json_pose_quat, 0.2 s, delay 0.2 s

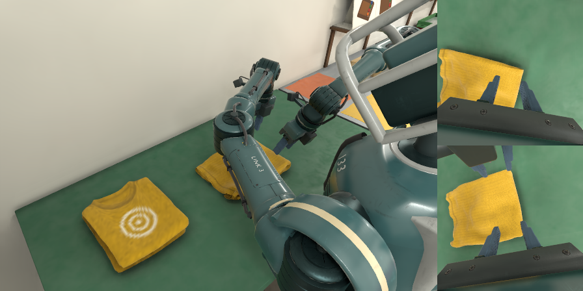R 378 -129 83, 42 10 -90, 0 -99 -11, 44. L 512 -126 84, 13 10 -99, -1 -99 -10, 44. Base. Camera -35 467 638, 61 -50 -62, -64 -76 -1
{"right": {"position": [0.378, -0.129, 0.083], "rotation": [0.054, -0.976, 0.012, -0.212], "gripper": 0.044}, "left": {"position": [0.512, -0.126, 0.084], "rotation": [0.050, -0.997, 0.006, -0.066], "gripper": 0.044}, "base": [0.000, 0.000, 0.000]}

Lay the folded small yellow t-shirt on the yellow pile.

{"right": {"position": [0.378, -0.149, 0.076]}, "left": {"position": [0.511, -0.145, 0.077], "rotation": [0.050, -0.996, 0.006, -0.074]}}
